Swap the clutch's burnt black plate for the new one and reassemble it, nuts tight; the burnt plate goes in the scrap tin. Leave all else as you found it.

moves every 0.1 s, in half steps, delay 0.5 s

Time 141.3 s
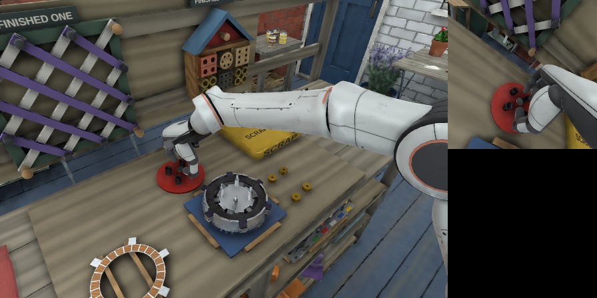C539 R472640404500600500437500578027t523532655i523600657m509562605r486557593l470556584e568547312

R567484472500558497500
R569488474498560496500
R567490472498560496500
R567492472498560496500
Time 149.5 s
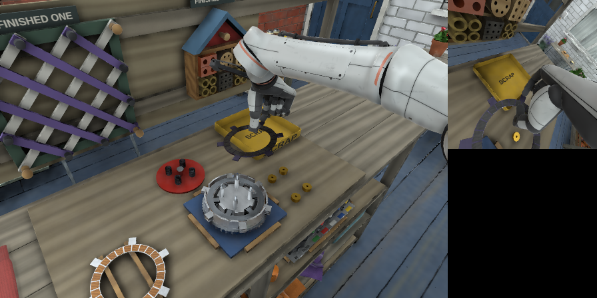C539 R533616429500600495546504589016t524540656i525589656m509564589r486561580l469559573e579544316

R509530586503476503500
R509530577505480504500
R508526566505486504500
R506526552503492503500
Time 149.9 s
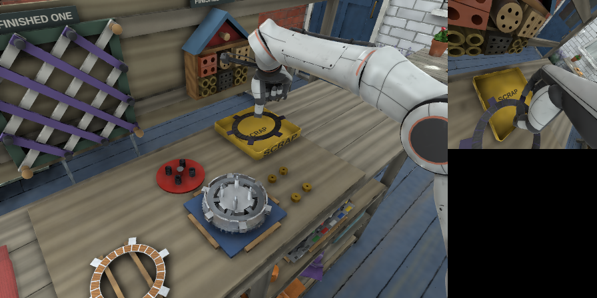C539 R535618449500600495528504596016t524540656i525589656m509564589r486561580l469559573e578551326

R503526537
R501526524
R501520511t502514493
R500516503
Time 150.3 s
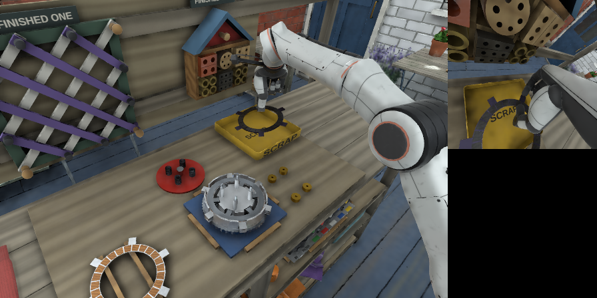C539 R538625470501600496508504600016t524540656i525589656m509564589r486561580l469559573e577568344

hold
R500500497
R501498498
hold
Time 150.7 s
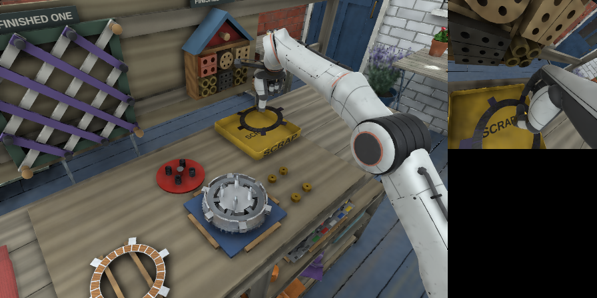C539 R539630477500600496505504600016t524540656i525589656m509564589r486561580l469559573e577575349

hold
hold
hold
hold
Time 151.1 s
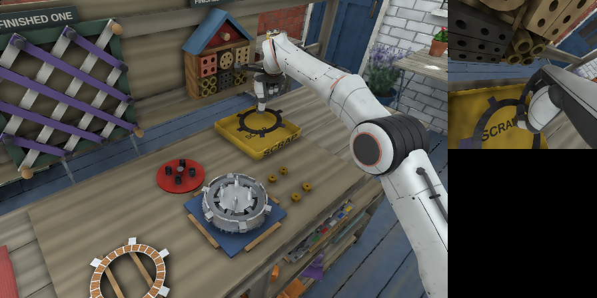C539 R539633478500600497505503600016t524540655i525589656m509564589r486561580l469559573e577575349

R500496497
R499496494
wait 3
R500506497500500503500
R499514494499500507500
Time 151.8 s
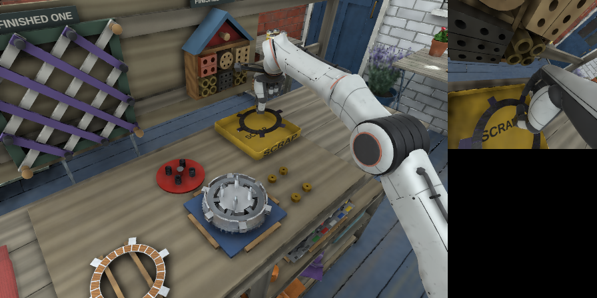C539 R538633478500600497506503600016t524540655i525589656m509564589r486561580l469559573e577574349

R501522493500502510500
R502528494498502514500
R503532497498502514500
R504532498500502513500
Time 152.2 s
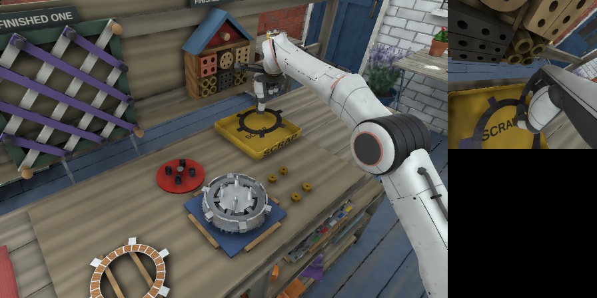C539 R538633478500600497506503600016t524540655i525589656m509564589r486561580l469559573e577574349

R500528497501502508500
R503520497
R500514497
R501506498
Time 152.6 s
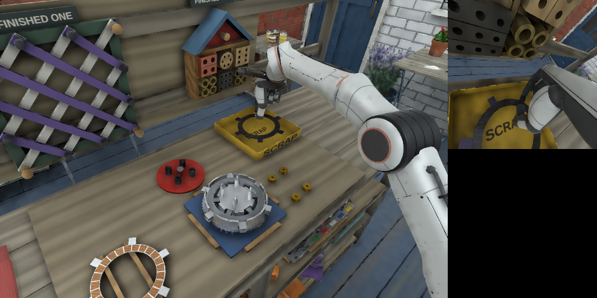C539 R538640477490599496506504600016t524540655i525589656m509564589r486561580l469559573e580571348

R500502497
R501500498
hold
hold
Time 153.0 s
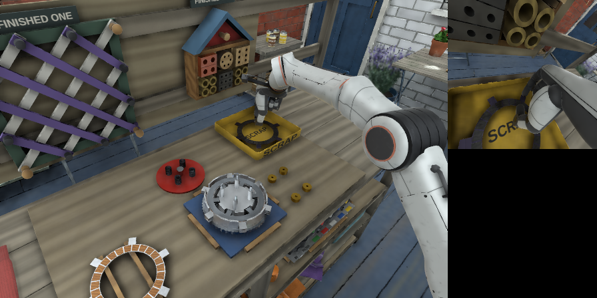C539 R538645477487599497507504600016t524540655i525589656m509564589r486561580l469559573e580570347

Rt503514493i501491497
hold
hold
R500502497
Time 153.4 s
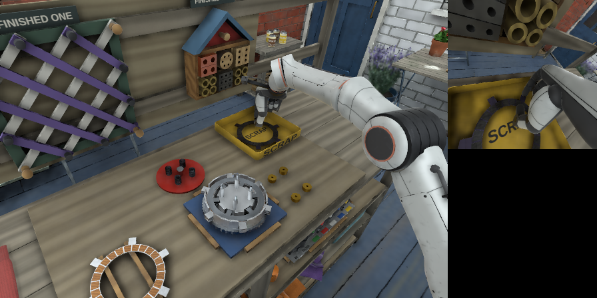C539 R538646477487599497507504600016t524540655i525589656m509564589r486561580l469559573e580570347

R500506497
R500508497
R501508498
R503508497
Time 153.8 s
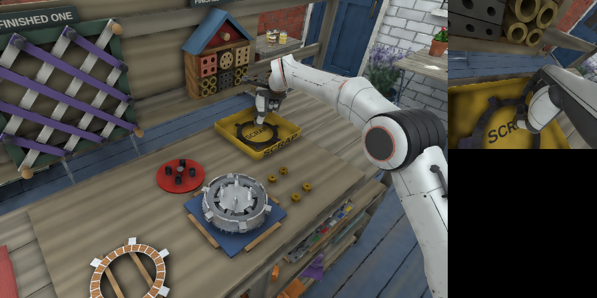C539 R538646477487599497507504600015t525540655i525590657m509564589r486561580l469559573e580570347

R503508497
R501498498t500510496i501492497m500500501
Rt500506497i501495498m500499502r500500501l500500501
Rt500503499i501496499m500498504r500499503l501499503
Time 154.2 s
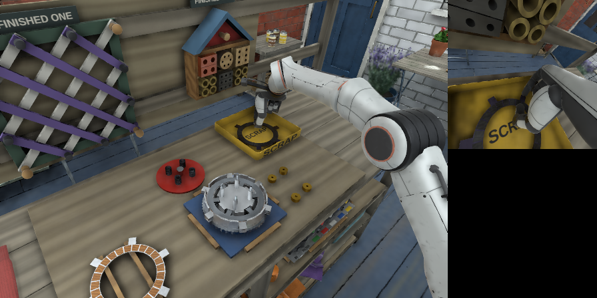C539 R538648477486599497507504600015t525541654i524590657m509564589r486561580l469559573e580571348

Rt500503499m500498506r500498505l501498504
Rm500499506r500498505l501498504
Rl501499503
Rt500502499i500498499m500500501r500500501l500500501
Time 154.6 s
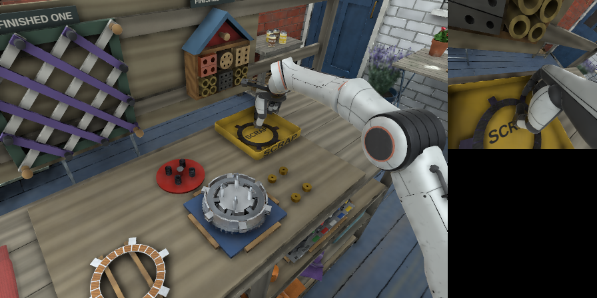C539 R538648477486599497507504600015t525541654i524591657m509564589r486561580l469559573e580571348

Rt500501500i500499500m500500498r500501498l500501499
Rt500499500i500501500l500501498
Rt500498500i500502500m500500498
Rt500497500i500503500
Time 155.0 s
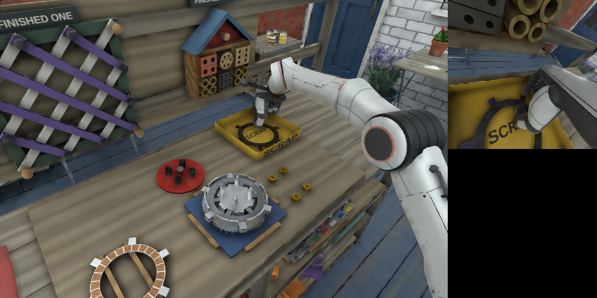C539 R538648477486599497507504600014t525540654i525590658m509562597r486558586l470557578e580571348

Rt500497500i500504500
Rt499494500i499509500m500500503r500499502l500499502
Rt499494501i498511499m500500507r500499503l501498504
Ri498510499m500500508l501498504
Rt499499500i498507499m500500507r500500503l501498504
Ri499503500r500500503l500500502
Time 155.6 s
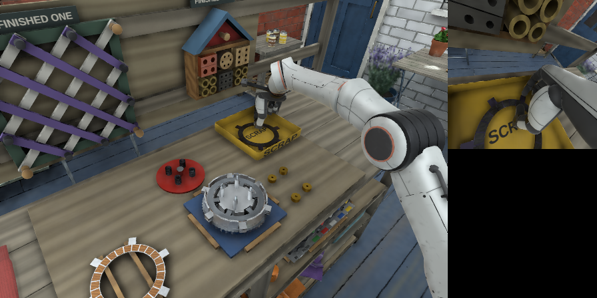C539 R538648477487599497507504600018t525538654i525592657m509562594r486559584l469558576e580571348

R500496497l500500503
Ri500499500m500500501r499500503
R501496498i500497500r499500503l501500502
R501490498i500496500l501500502
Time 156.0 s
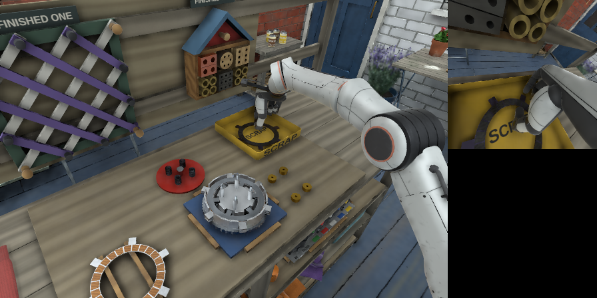C539 R538648477487599497507504600029t524532655i523604656m509562602r486558587l470555580e580571348

R503480497r500499502
R501464496i500498500r500499502
R498448493
R494436485
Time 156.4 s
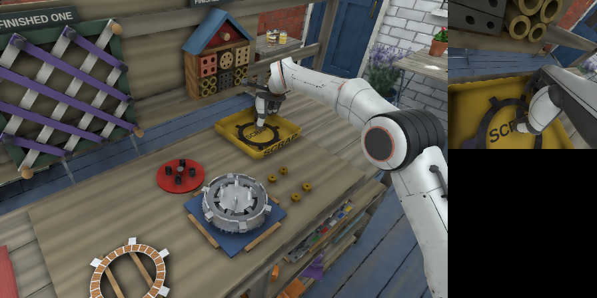C539 R538648477487599497507504600029t523532654i523604656m509562605r486558591l469555584e580571348

R487428466500502500500
R476426444500504500500
R463438420500508497500
R454454402500514497500
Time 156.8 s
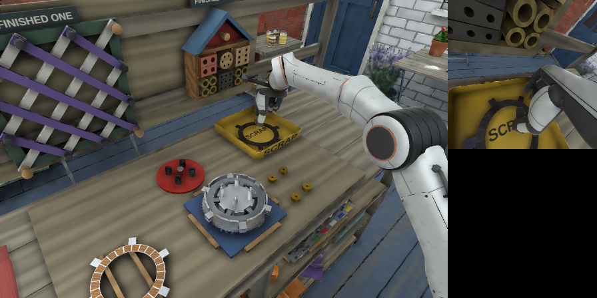C539 R538641476486599497507504600028t523532654i523601656m509562605r486557594l470555585e581569347

R447462391498518496500
R448464387498518496500
R448470387499520494500
R447476386498520493500
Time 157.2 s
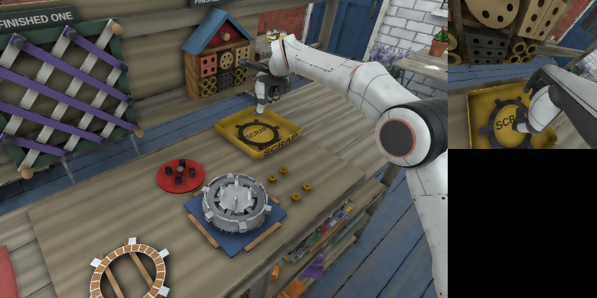C539 R533627465486599498511504599028t523532654i523601656m509562605r486557594l470555585e580558337

R445482384497520495500
R445490384497520495500
R445496384497522495500
R445500384497522495500
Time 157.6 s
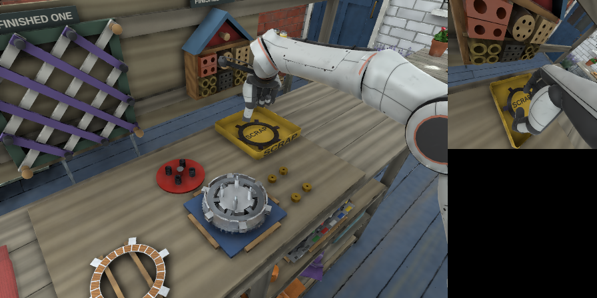C539 R521619442488599501525502597028t523532654i523601656m509562605r486557594l470555585e578546319

R445502382495520496500
R447502383495520496500
R447500386495520496500
R447502386494520495500
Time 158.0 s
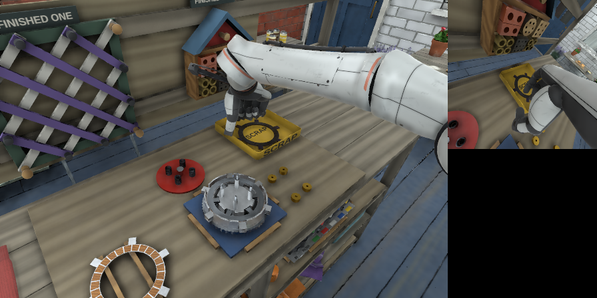C539 R510617418491600503541501591028t523532654i523601656m509562605r486557594l470555585e576542308

R447504383494520495500
R447502383497520495500
R447502386497520495500
R449506390495520496500
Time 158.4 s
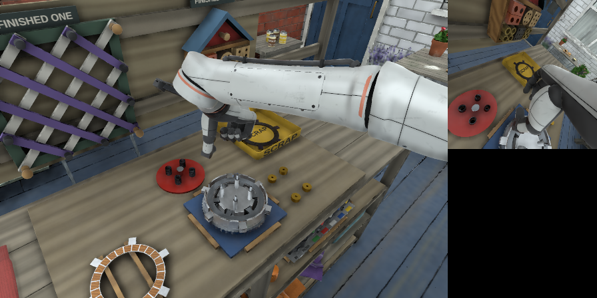C539 R499617396493600503553501585028t523532654i523601656m509562605r486557594l470555585e573541302

R452512395494518498500
R457516402494516498500
R462522414494512498500
R466526425496508499500
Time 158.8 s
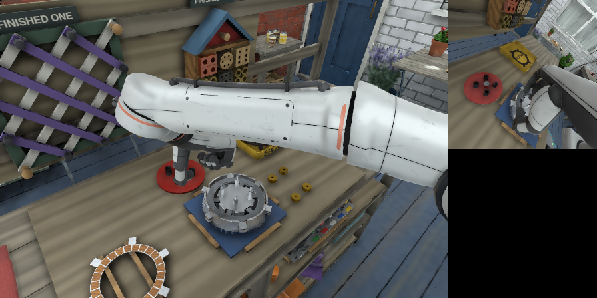C539 R486617368498600503567499574028t523532654i523601656m509562605r486557594l470555585e563544296

R473528439
R480530449497502500500
R487528466
R492526478
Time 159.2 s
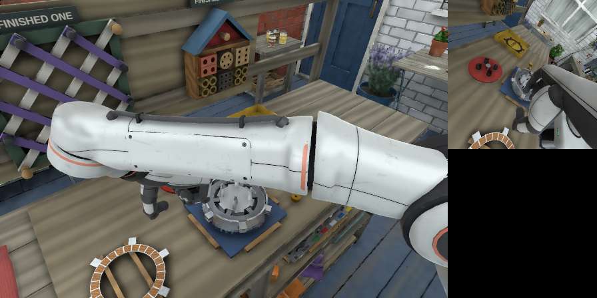C539 R476620347500600501576499566028t523532654i523601656m509562605r486557594l470555585e554549292

R498520490
R501514496
R503506500
R503502500500500500500
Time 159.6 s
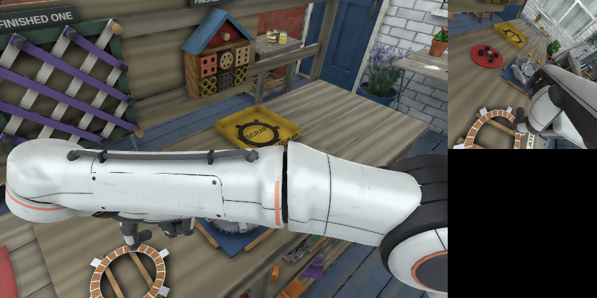C539 R471626336500600501577500564028t523532654i523601656m509562605r486557594l470555585e550551289

hold
hold
hold
hold
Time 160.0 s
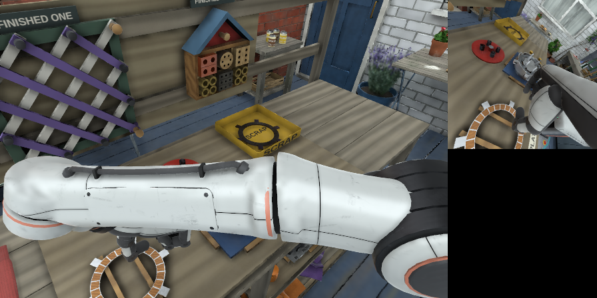C539 R470630334500600500577500564028t523532654i523601656m509562605r486557594l470555585e548552289

R504498501
R506498502
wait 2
R500506500
R500516500
R499526502
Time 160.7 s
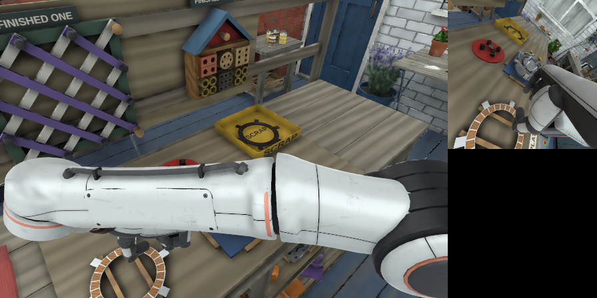C539 R470630335500600500577500564028t523532654i523601656m509562605r486557594l470555585e548552289

R499534502
R499538502
R500536500
R501530498
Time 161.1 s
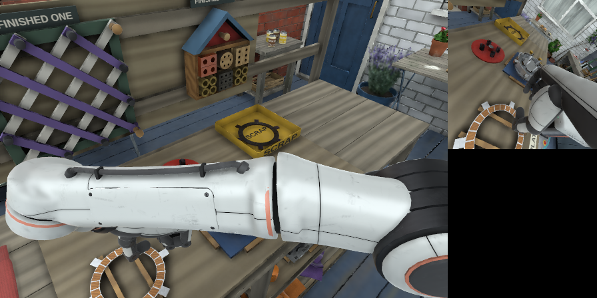C539 R470632335500600500577500564028t523532654i523601656m509562605r486557594l470555585e548553289

R503526500
R503518500
R503510500
hold
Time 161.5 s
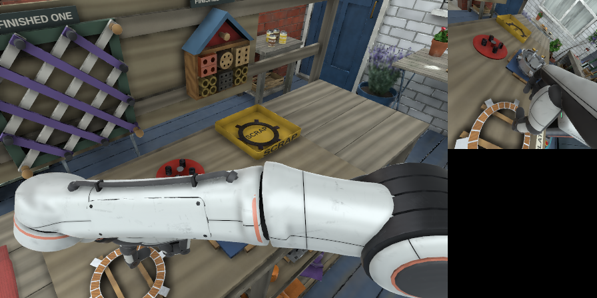C539 R469639335500600500577500564028t523532654i523601656m509562605r486557594l470555585e546554289

R503500500
hold
hold
hold
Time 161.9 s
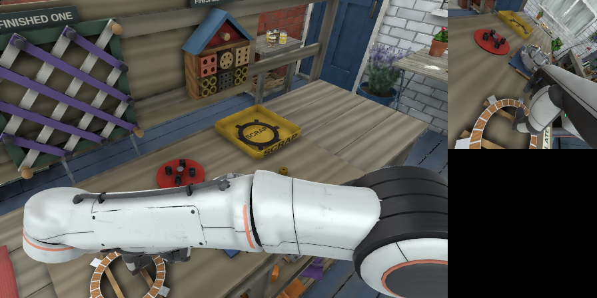C539 R469645335500600500577500564028t523532654i523601656m509562605r486557594l470555585e545555290

R503498500
R503502500
R503504500
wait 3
Rt501507500i500495500
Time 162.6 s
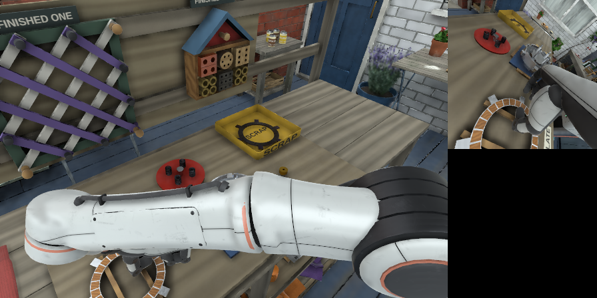C539 R469646335500600500577500564028t523532654i523601656m509562605r486557594l470555585e545555290

hold
hold
Rt500498500i500495500
hold
Ri501495500
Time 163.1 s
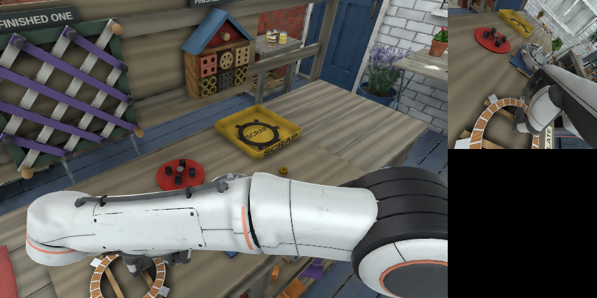C539 R469646335500600500577500564026t523534654i523600656m509562605r486557594l470555585e545555290

Ri501495500
hold
Ri500495500
Ri500495500
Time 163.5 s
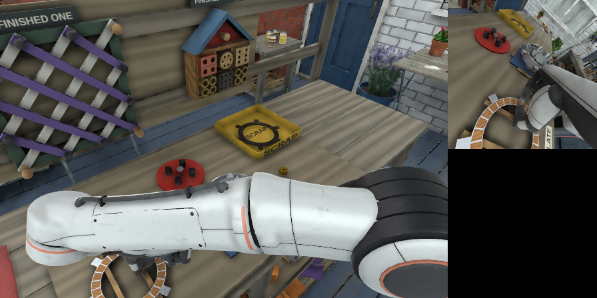C539 R469646335500600500577500564020t524537654i524593656m509562605r486557594l470555585e545555290

Ri500495500
Rt500503500i500499500
Rt501509499i501497498m500500498r500500498l500501498
Rt501513497i501492496m500499495r500500496l501500496
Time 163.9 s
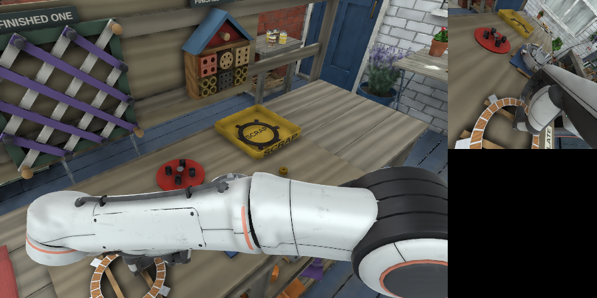C539 R469646335500600500577500564018t524536654i525588656m509562605r486557594l470555585e545555290

Rt502515495i502488494r500500496l501501496
Rm500500495r500500496l501501496
Rt502515495i503486494m500500495r500500496l501501496
Rr500501496
Rm500500496r500501496l500501497
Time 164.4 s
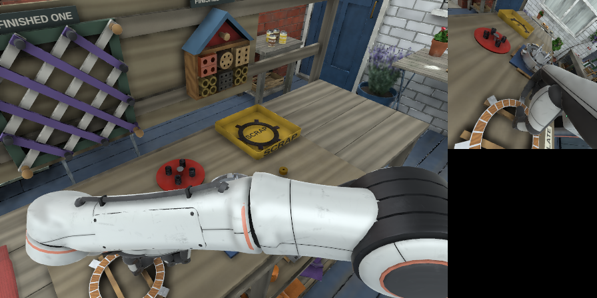C539 R469646335500600500577500564016t524537655i525587657m509562604r486557593l470556584e545555290

Rm500500496r500501496l500501497
hold
R501496498m500501496r500501496l500501497
R501488498
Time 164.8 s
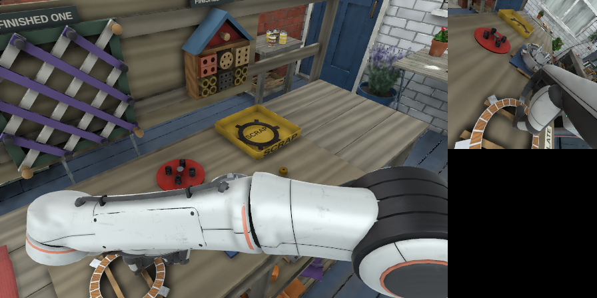C539 R469646335500600500577500564016t524537655i525587657m509561598r486557588l470556579e545555290

R503476500
R503464500m500502499r499502498l500501499
R503452500
R503442500
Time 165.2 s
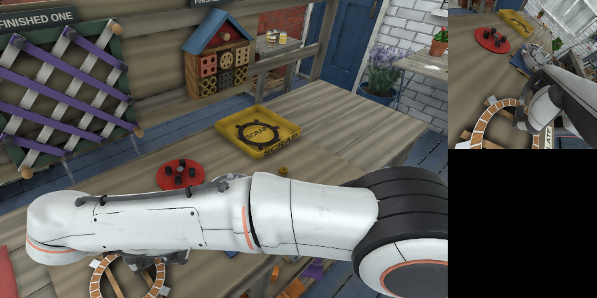C539 R469646335500600500577500564016t524537655i526587658m509561592r486558583l470558575e545555290

R506432502
R511426506
R527434520
R549452538
